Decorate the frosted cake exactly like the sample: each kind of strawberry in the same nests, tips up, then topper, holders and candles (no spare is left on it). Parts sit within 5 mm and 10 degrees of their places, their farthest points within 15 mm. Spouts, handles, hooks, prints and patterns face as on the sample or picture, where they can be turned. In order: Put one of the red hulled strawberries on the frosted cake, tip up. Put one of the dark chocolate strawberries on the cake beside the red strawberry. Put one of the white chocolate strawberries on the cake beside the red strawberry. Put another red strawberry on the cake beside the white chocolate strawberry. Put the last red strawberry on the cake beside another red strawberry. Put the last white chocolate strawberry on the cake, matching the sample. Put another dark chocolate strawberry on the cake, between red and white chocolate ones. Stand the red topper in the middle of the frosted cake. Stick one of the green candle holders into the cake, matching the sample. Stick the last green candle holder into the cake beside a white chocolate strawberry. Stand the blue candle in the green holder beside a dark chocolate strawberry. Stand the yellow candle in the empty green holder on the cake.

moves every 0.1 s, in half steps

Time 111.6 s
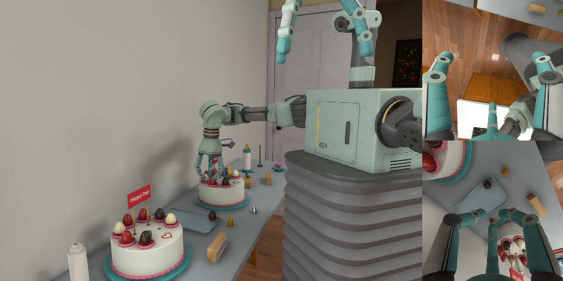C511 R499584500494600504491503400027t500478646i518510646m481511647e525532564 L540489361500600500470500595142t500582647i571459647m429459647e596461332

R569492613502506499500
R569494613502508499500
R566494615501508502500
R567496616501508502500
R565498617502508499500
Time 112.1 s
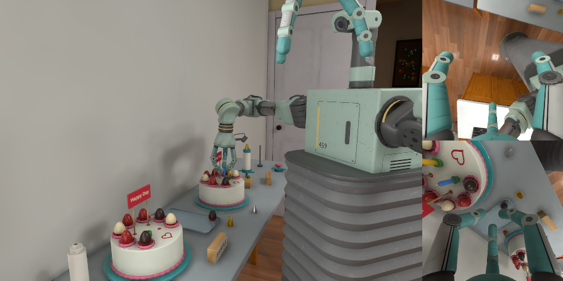C511 R513583526493600505485504401027t500478646i518510646m481511647e555524583 L539489361500600500470500595142t500582647i571459647m429459647e596461332

R565500617502508499500
R563502618502508499500
R563504618501508502500e645460508
R561506617e636468499
R559508618501508502500e625472491
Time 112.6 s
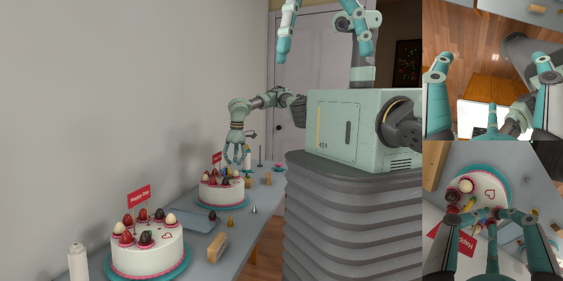C511 R527584552494600505480504402027t500478646i518510646m481511647e588514588 L540490361500600500470500595142t500582647i571459647m429459647e596461332

R557510619500508500500e609476486
R555514620502508499500e590484484
R553518621502506499500
R552522619503506501500
R551528620501508502500
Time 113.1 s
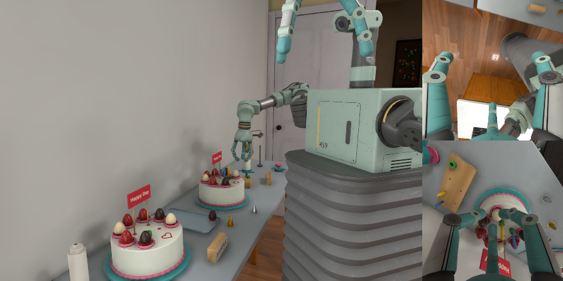C511 R538588579494600506475504403027t500478646i518510646m481511647e609510584 L540489361500600500470500595142t500582647i571459647m429459647e595461332

R550534618501508502500
R546542616503508501500
R543552613502508499500e513528500
R537566602502508499500
R531578590502508499500
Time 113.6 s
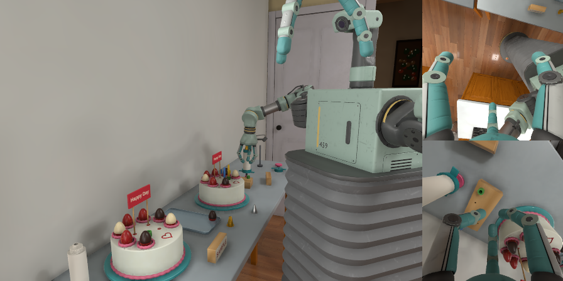C511 R548599605494600506469504405027t500478646i518510646m481511647e614514583 L540490361500600500470500595142t500582647i571459647m429459647e595461332

R522580563503506501500
R514572538
R508554516501502502500
R504536504
R502516499
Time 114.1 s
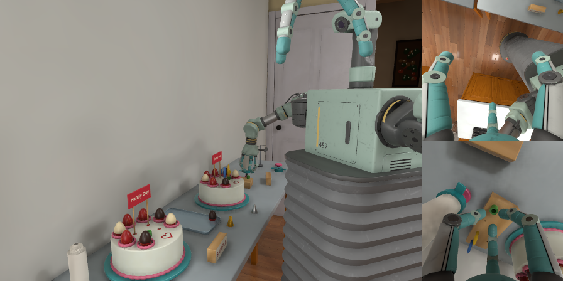C511 R551614614494600507466504406027t500478646i518510646m481511647e612522585 L539489361500600500470500595142t500582647i571459647m429459647e595461332

hold
hold
hold
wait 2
R502498495
hold
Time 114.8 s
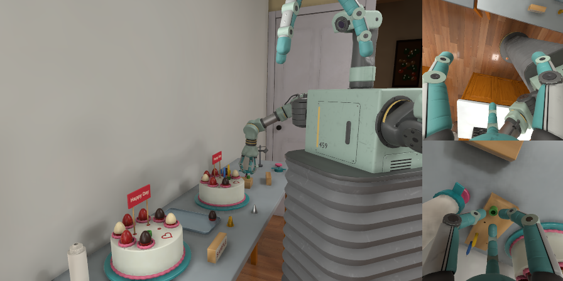C511 R550615613494600507466504406027t500478646i518510646m481511647e611523585 L539489361500600500470500595142t500582647i571459647m429459647e595461332

hold
hold
R504504498
R504512498e496512502
R502522499e495518503
R503526501e494524501
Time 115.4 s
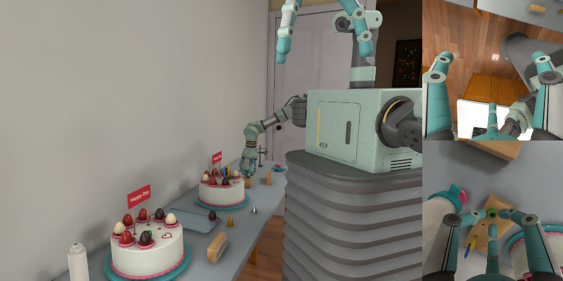C511 R550618613494600507466505406027t500478646i518510646m481511647e611524585 L540490361500600500470500595142t500582647i571459647m429459647e595461332

R503524501
R504520500
R504512498
hold
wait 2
Rt500504500i496498500m505497499
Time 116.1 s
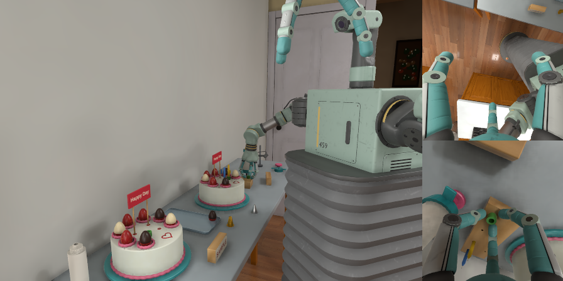C511 R551622613494600507466505406027t500478646i518510646m481511647e610527585 L540490361500600500470500595142t500582647i571459647m429459647e595461332

hold
Rt500504500m505497500
Rt500504500i496498500m504498500
Rt500504500i496498500m504498500
Rt500499500i496498500m499500500
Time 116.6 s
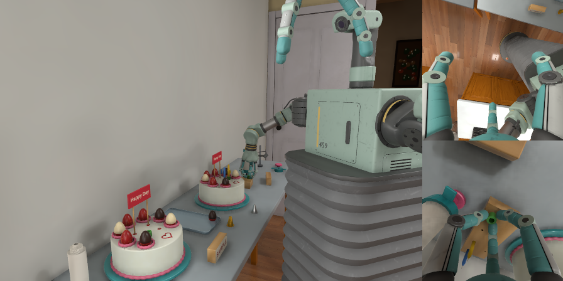C511 R551622613494600507466505406016t500483647i513508646m486509647e610527585 L539490361500600500470500595142t500582647i571459647m429459647e595461332

Rt500499500i496498500
Rt500505498i495497498m507496497
Rt500510496i491494494m513493494
Rm512493494
R502490499t500509496i490494494m512492494
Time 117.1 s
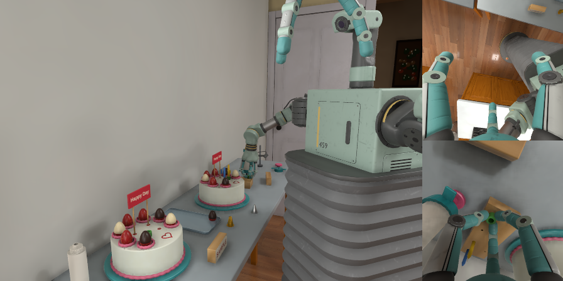C511 R551622613494600507466504406013t500483646i511506646m487508647e610527585 L539490361500600500470500595142t500582647i571459647m429459647e595461332

R502478499i490495494m511492494
R502464499
R502450499
R500434491
R498416479500498500500
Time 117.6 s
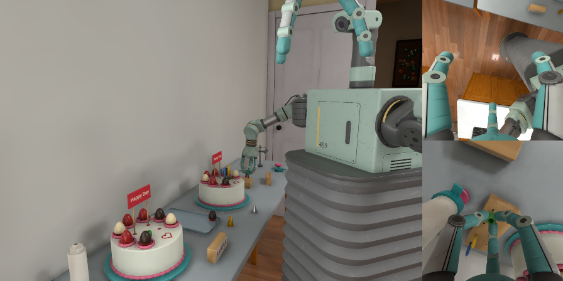C511 R551614613494600507466505406013t500483646i511506645m488508647e612523585 L539490361500600500470500595142t500582647i571459647m429459647e595461332

R490404458500494500500e518448491
R483402435500492500500e515448490
R474410412500492500500t500511495i490495494m512490492e507454492
R468420395499492498500t500512494i488494493m514489491e496458496
R462432387499492498500t500514493i487493492m515489490e487470500
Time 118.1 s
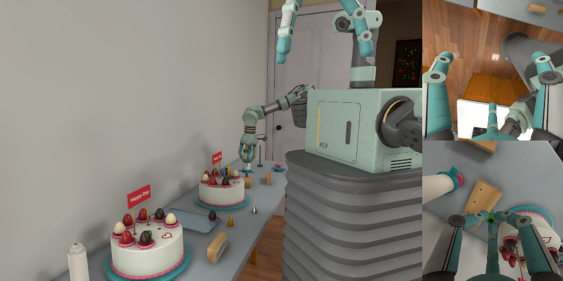C511 R546594599494600507470505405013t500483646i510506645m487508646e615511583 L540489361500600500470500595142t500582647i571459647m429459647e595461332

R459444382497492499500
R456454381498492501500t500513494
R454458380498492501500
R451464379498492501500
R450468377498492501500
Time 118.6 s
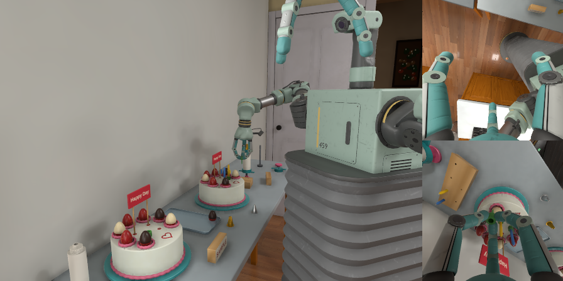C511 R536584573494600506476505403012t500484646i510506645m488508646e606508585 L539489361500600500470500595142t500582647i571459647m429459647e595461332

R448472376497492499500e400518519
R446476377499492498500t500510496i492496496m510491494e384528518
R444478378499492498500e368536512
R444482378500492500500
R441484377498492501500
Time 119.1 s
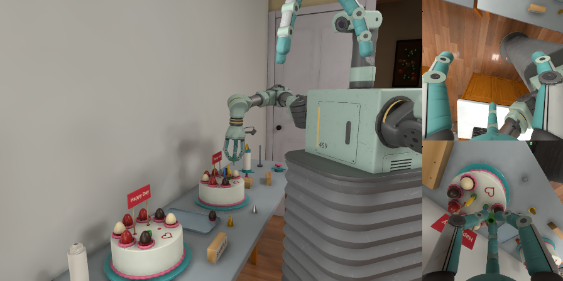C511 R524579546494600506482505402013t500483647i510506646m487508646e581514587 L539490361500600500470500595142t500582647i571459647m429459647e595461332

R439486378498492501500
R438488379498492501500
R437490382498492501500
R437494382500492500500
R435496383499492498500
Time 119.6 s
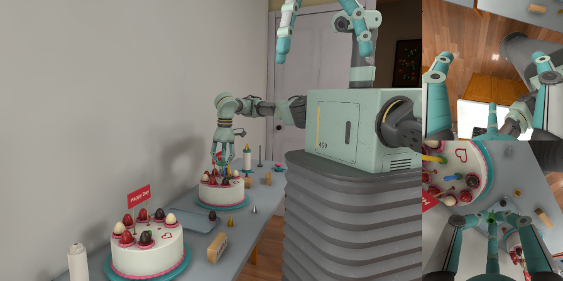C511 R510577520494600505488504401013t500483647i510506646m487508647e546527579 L539490361500600500470500595142t500582647i571459647m429459647e596461332

R432498382499492498500e357542406
R431500383498492501500
R430500385499492503500
R430502385498492501500
R429506388500492500500
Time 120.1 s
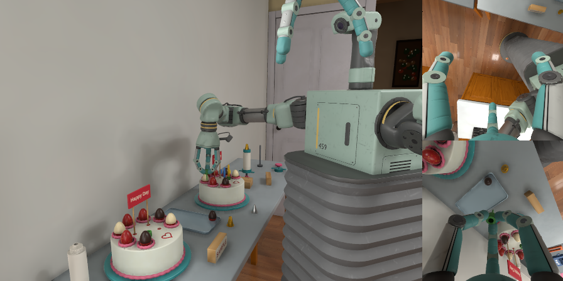C511 R494578494494600504494503400013t500483647i510506646m487508647e518534557 L539489361500600500470500595142t500582647i571459647m429459647e596461332

R427510389500492500500t501510495i493495496m510490493
R425512390500492500500t501512494i491494495m512489492
R422514392498492501500t501513494i490494494m514488491
R421518394498492501500t501514493i488493493m515488490
R422524396498492501500t501514493
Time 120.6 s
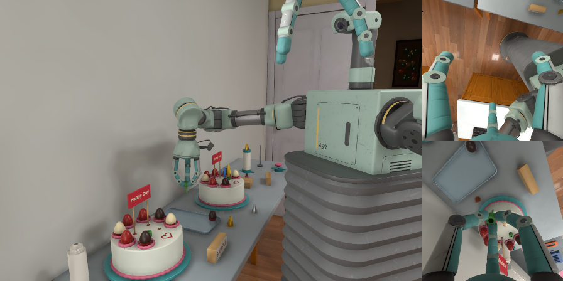C511 R477581469495600503500503400013t500484646i510506645m487508646e503536532 L539490361500600500470500595142t500582647i571459647m429459647e596461332

R423532400498492501500t501514493e463500389
R422540402499494503500t501514493
R430548418499494503500
R446556437499494503500
R467554465
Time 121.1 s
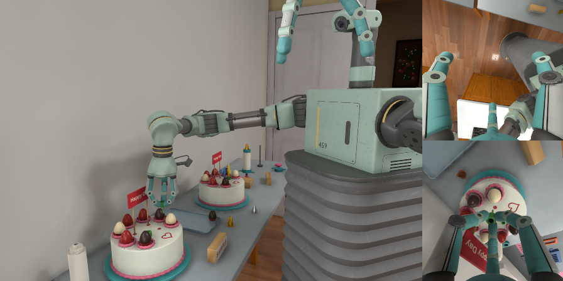C511 R460591449495600503505503400013t500484646i510506645m487508646e497538509 L540490361500600500470500595142t500582647i571459647m429459647e596461332

R484540486
R497524499
Rt501510495i494496497m510490493
Rt501510495
Rt501510495
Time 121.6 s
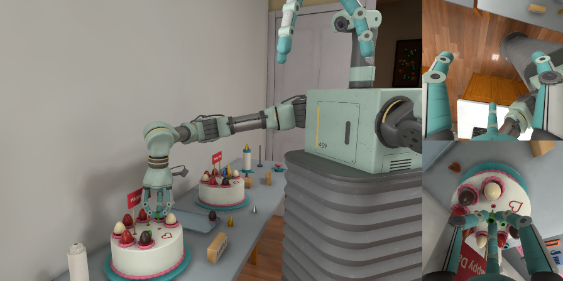C511 R458596447494600503506503400013t500484646i511506646m487508646e497541507 L540489361500600500470500595142t500582647i571459647m429459647e596461332

Rt501511495
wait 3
R502498504
hold
R502498504
hold
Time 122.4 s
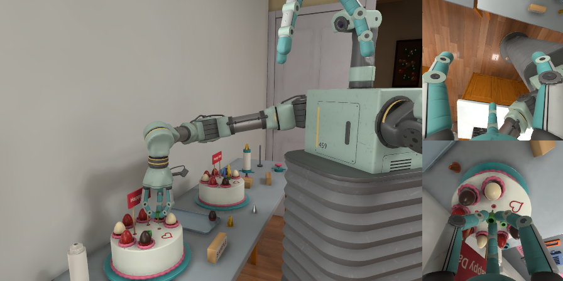C511 R458597447494600503506503400013t500484646i511506646m487508646e497541507 L540490361500600500470500595142t500582647i571459647m429459647e596461332

hold
R504506500
R504512500
R504514500
hold
hold
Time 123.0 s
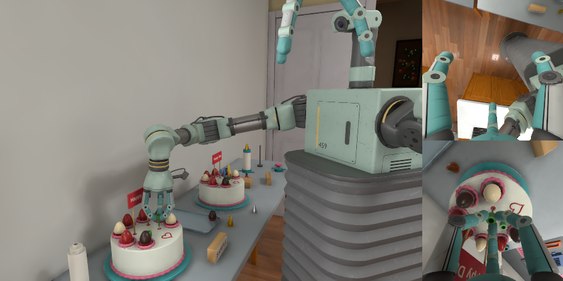C511 R458599447494600503506503400013t500484646i511506646m487508646e497543507 L540490361500600500470500595142t500582647i571459647m429459647e596461332

R504498503
hold
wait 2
R503500501
R503504501
R502508499
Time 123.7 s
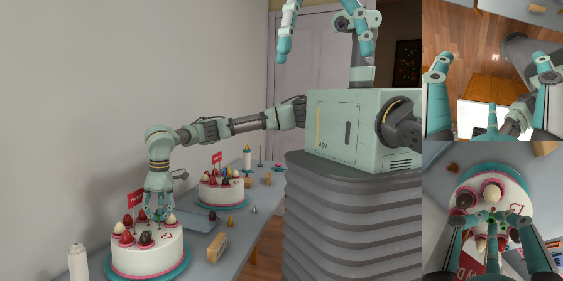C511 R459599447494600503506503400013t500484646i511506646m487508646e497543507 L540490361500600500470500595142t500582647i571459647m429459647e596461332

R499512498
R500516500
R503520501
R505526502t501512494i492495495m512489492
R503528501t501513494i490494495m514489491
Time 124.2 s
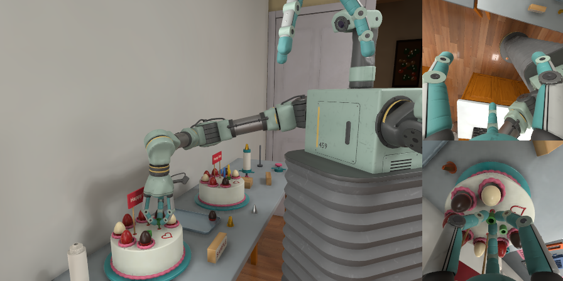C511 R459603447494600503506503400013t500484646i511506646m487508646e498545506 L540490361500600500470500595142t500582647i571459647m429459647e596461332

R503526501t501514493i489493494m515488490
R503522501t501514493
R503514501t501514493
R503508501t501514493
hold
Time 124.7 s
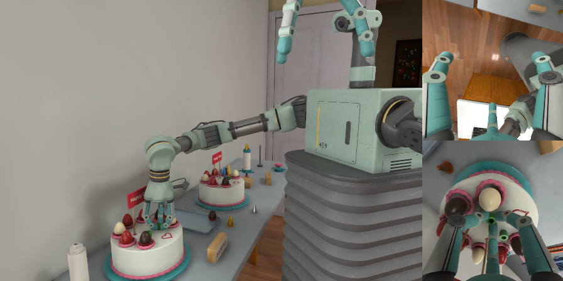C511 R459607447494600503506503400012t500484646i511506646m488508646e498548506 L540490361500600500470500595142t500582647i571459647m429459647e596461332

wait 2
Rt501514493
Rt501514493m514487490
Rt501511495i491495496m511490493
R504500503t500504499i497498499m504497498
R504498503t500499500i501500500m499500500
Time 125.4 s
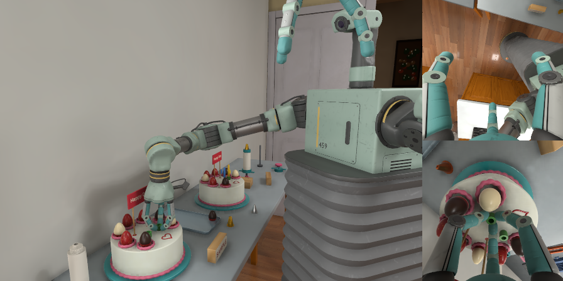C511 R459607447494600503506503400013t500484646i511506646m487508646e498548506 L540490361500600500470500595142t500582647i571459647m429459647e596461332

R504486503t500498500i502501500m498501500
R503474501t500497500i503502500m498501500
R502454504t500497500i503502500m497501500
R505440506
R517422525499504498500i504502500m497501500
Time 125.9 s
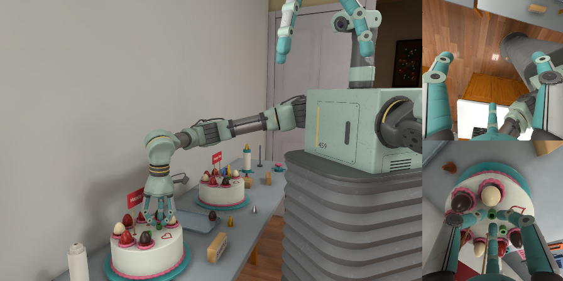C511 R459601447494600503506503400021t500480647i514509646m484510647e498544507 L539490361500600500470500595142t500582647i571459647m429459647e596461332

R529410546499506498500
R543408573499508498500i503502500
R553416592499508498500
R558430607499508498500t500499500
R559440614499508498500
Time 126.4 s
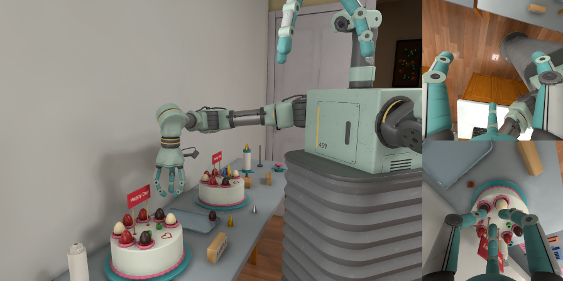C511 R467583462495600502501502400026t500479646i518511646m482511646e500534525 L540490361500600500470500595142t500582647i571459647m429459647e596461332

R559448618501510497500
R557454619501510497500
R558458621501510497500
R556464622499508498500
R557468624499508498500
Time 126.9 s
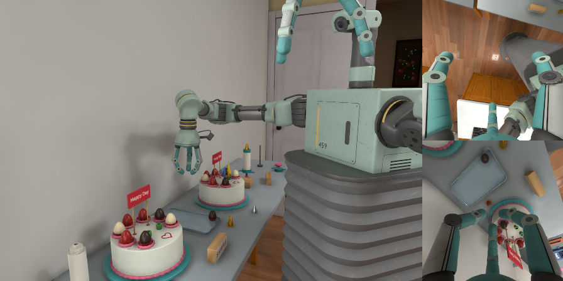C511 R480573489496600502494502400026t500478646i518511646m482511646e512529550 L540490361500600500470500595142t500582647i571459647m429459647e596461332

R553470625499508498500
R552474626502510499500
R550476627502510499500
R550482627502510499500
R549484630499508498500
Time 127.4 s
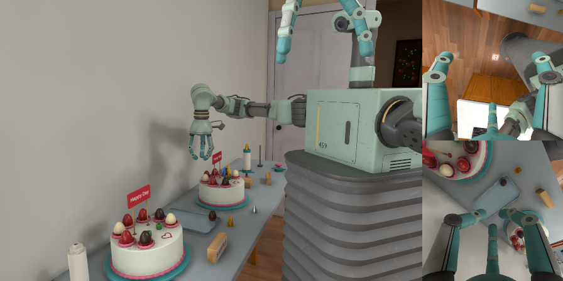C511 R490568517497600502487502401026t500478646i518511646m482511646e533525571 L540489361500600500470500595142t500582647i571459647m429459647e596461332

R547488631499508498500
R545490632499508498500
R543494631501510497500
R543496631502510499500
R540498630502510499500
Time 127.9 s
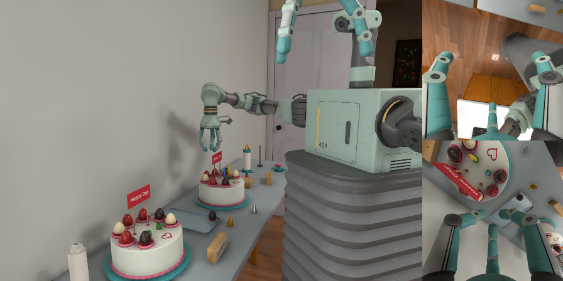C511 R500567546498600501480501402026t500478646i518511646m482511646e558523584 L540489361500600500470500595142t500582647i571459647m429459647e596461332

R538502631500508500500e588496523
R536506632500508500500e580498516
R535512632500508500500e571500512
R533516633502510499500e557494507
R532522632501510497500e545496505
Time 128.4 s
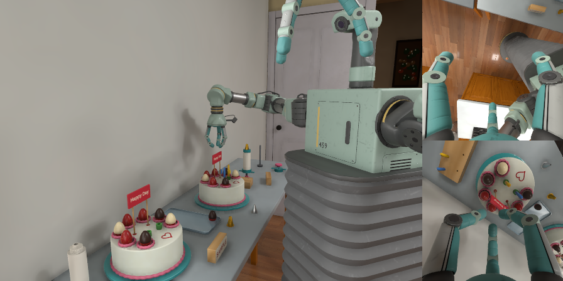C511 R507569576499600501474500403026t500478646i518511646m482511646e576522588 L540489361500600500470500595142t500582647i571459647m429459647e596461332

R529526631502510499500
R526534630500508500500
R525542626500508500500
R523550623500508500500
R519564615502510499500
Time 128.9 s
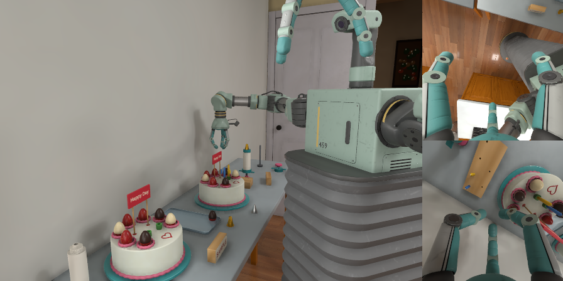C511 R512578604500600500468500405026t500478646i518511646m482511646e581521588 L540490361500600500470500595142t500582647i571459647m429459647e596461332

R516576608502510499500e470524499
R512592592502510499500
R509600576501508502500
R505598551501508502500
R504584530501506502500
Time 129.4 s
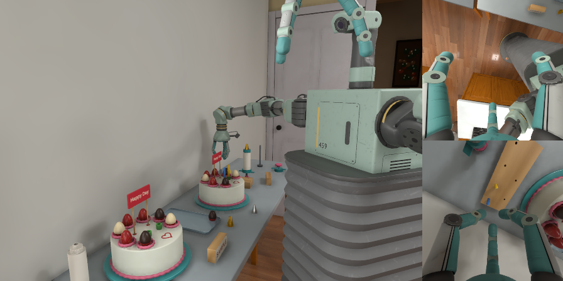C511 R514598624500600499461499408026t500478646i518511646m482511646e573526587 L539489361500600500470500595142t500582647i571459647m429459647e596461332

R504560512
R504538503502502499500
hold
R503504496
hold
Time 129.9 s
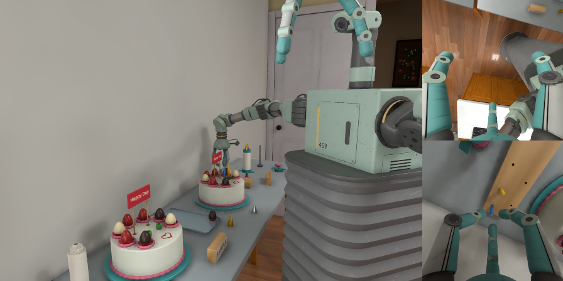C511 R514608626501600500459500409026t500478646i518511646m482511646e569528587 L540490361500600500470500595142t500582647i571459647m429459647e596461332

hold
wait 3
R503496496
R502496495
hold
hold
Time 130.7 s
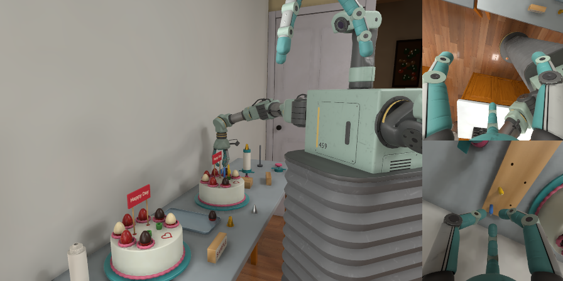C511 R514608626501600500459500409026t500478646i518511646m482511646e569528587 L539490361500600500470500595142t500582647i571459647m429459647e596461332

hold
R502508499
R502520499
R500534500
R500540500
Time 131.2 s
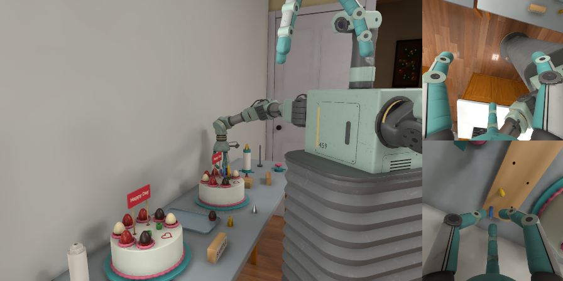C511 R514612626501600500459500409026t500478646i518511646m482511646e568529586 L540489361500600500470500595142t500582647i571459647m429459647e596461332

R498538501
R500532500
hold
R502506499
hold
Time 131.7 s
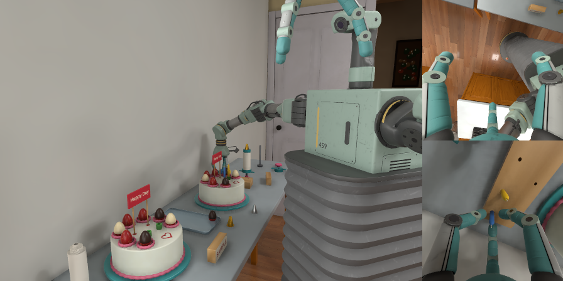C511 R513618626501600500459500409026t500478646i518511646m482511646e563530585 L539490361500600500470500595142t500582647i571459647m429459647e596461332

R504496498
hold
hold
Rt500504500i497498500m503498500
Rt500505500m504497500
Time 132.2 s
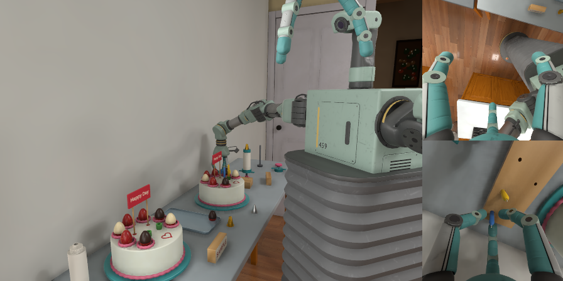C511 R514618626501600500459500409023t500480647i517510646m483510647e563530585 L539489361500600500470500595142t500582647i571459647m429459647e596461332

Rt500505500i496498500
Rt500505500i496498500m504497500
Rt500505500i496498500m504498500
Rt500505500i496497500m504498500
Rt500505500i496497500m505498500
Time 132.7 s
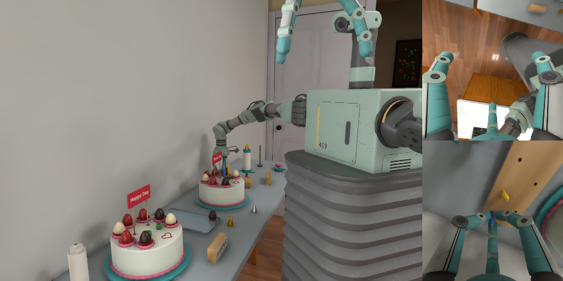C511 R514618626501600500459500409010t500488647i512507647m489507647e563530585 L539490361500600500470500595142t500582647i571459647m429459647e596461332

Rt500505500i496497500m505497500
Rt500499500i496497500m500499500
Rt500501500i499500500m502498499
Rt500507497i494497496m508495495
Rt500512494i489494493m514492492
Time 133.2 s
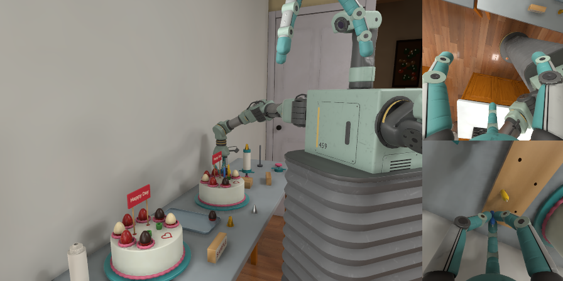C511 R514618626501600500459500409005t500490647i509505646m490506647e563530585 L539490361500600500470500595142t500582647i571459647m429459647e596461332

R502494499
R502484499
R504470498
R503456496
R503446496
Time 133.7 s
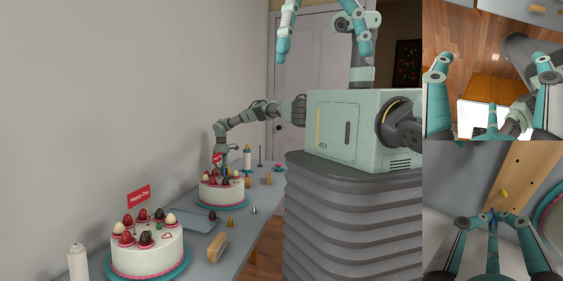C511 R513613626501600500459500409004t500491646i509505646m491506647e565529586 L539490361500600500470500595142t500582647i571459647m429459647e596461332

R501434493
R500424487500498500500
R492410466498494501500e534486505
R485400443500492500500t500510494i488493492m513491491e535486507
R475402419500492500500t500512494i486492491m515490490
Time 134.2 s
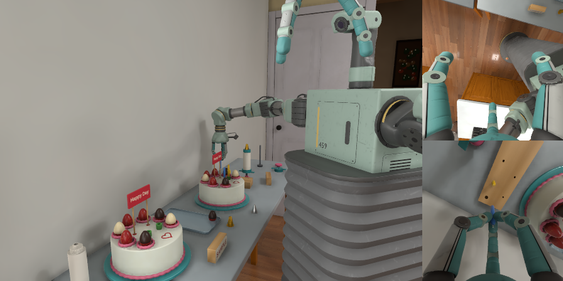C511 R512595620500600500462500407004t500490646i509505646m491506647e573526587 L539489361500600500470500595142t500582647i571459647m429459647e596461332

R469412402500492500500t500513493i485491490m517489489
R467428389500492500500m516489489
R464438382500490500500
R464448377500490500500
R461454376498490501500
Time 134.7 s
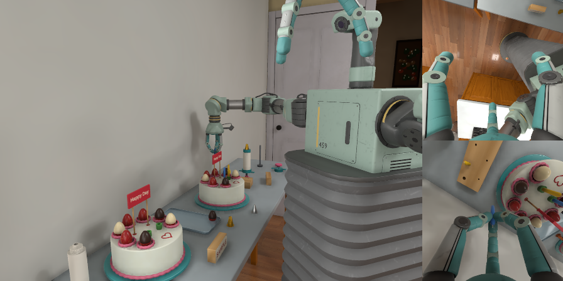C511 R504581595500600501469501405004t500491646i508505646m491506646e574523587 L539490361500600500470500595142t500582647i571459647m429459647e596461332

R462460374497492499500t500509495i490494494m511492493
R462464374497492499500
R461468372497492499500
R461472372500490500500
R460476370500490500500
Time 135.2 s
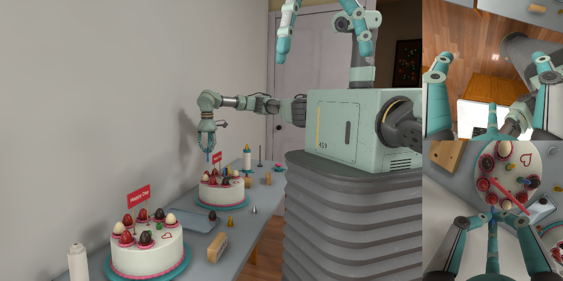C511 R495574567500600500475500403004t500490646i509505646m491506647e564523585 L539490361500600500470500595142t500582647i571459647m429459647e596461332

R462478369500490500500
R462480369498492501500
R462482369498492501500
R460484370498492501500e404500456 Le498500501
R460486370500492500500
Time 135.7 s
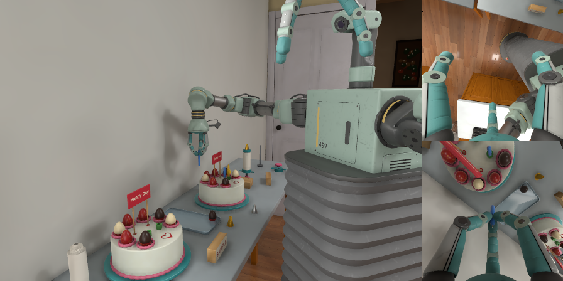C511 R485571539500600500481500402004t500490646i509505646m491506647e545524578 L539489361500600500470500595142t500582647i571459647m429459647e596461332

R460488370500490500500
R462492369500490500500
R462494369498490501500
R462494369498492501500
R460496370498492501500
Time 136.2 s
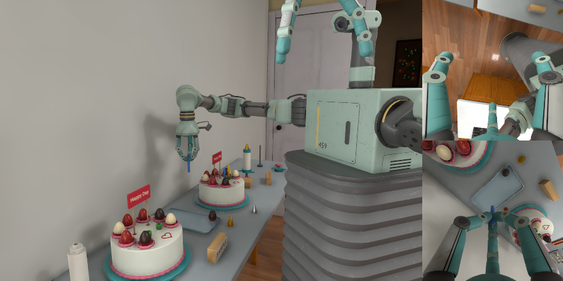C511 R476570510500600500488500401004t500490646i509505646m491506647e524524564 L539490361500600500470500595142t500582647i571459647m429459647e596461332

R460498370500492500500
R460502370500492500500
R462504369500490500500
R462506369498490501500
R460508370499490503500
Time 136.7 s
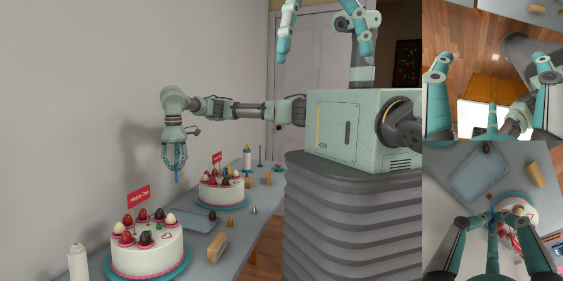C511 R467571481501600500496500400004t500490646i509505646m491506647e507524541 L539490361500600500470500595142t500582647i571459647m429459647e596461332

R461510372499492503500
R461514372501492502500
R462518374500492500500
R462524374498492501500
R464534377498492501500t500511495i490493494m512492493
